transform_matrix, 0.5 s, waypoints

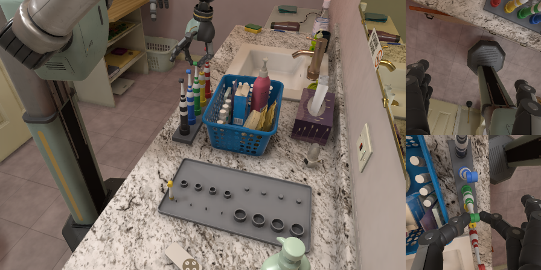R 459 7 237, -15 2 -99, -95 28 15, 10, tips 0 -12 143, 23 78 145, 0 16 147, -23 84 143. L 301 207 345, 0 0 -100, 0 -100 0, 126, tips 0 76 145, 23 -74 147, 0 -74 147, -23 -74 147. Base. Camera 539 -893 670, -5 76 -64, 100 6 0
right matrix: -0.282 -0.948 -0.148 0.459 -0.959 0.283 0.019 0.007 0.024 0.147 -0.989 0.237; gripper: 0.010; thumb: 0.000 -0.012 0.143; index: 0.023 0.078 0.145; middle: 0.000 0.016 0.147; ring: -0.023 0.084 0.143
left matrix: 1.000 0.001 -0.002 0.301 0.001 -1.000 -0.001 0.207 -0.002 0.001 -1.000 0.345; gripper: 0.126; thumb: 0.000 0.076 0.145; index: 0.023 -0.074 0.147; middle: 0.000 -0.074 0.147; ring: -0.023 -0.074 0.147
base: 0.000 0.000 0.000

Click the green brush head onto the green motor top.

right matrix: -0.282 -0.950 -0.136 0.459 -0.959 0.282 0.018 0.007 0.021 0.136 -0.991 0.237; gripper: 0.026; thumb: 0.000 -0.023 0.144; index: 0.023 0.096 0.135; middle: 0.000 0.021 0.146; ring: -0.023 0.097 0.134
left matrix: 1.000 0.000 -0.002 0.301 0.000 -1.000 0.001 0.208 -0.002 -0.001 -1.000 0.345
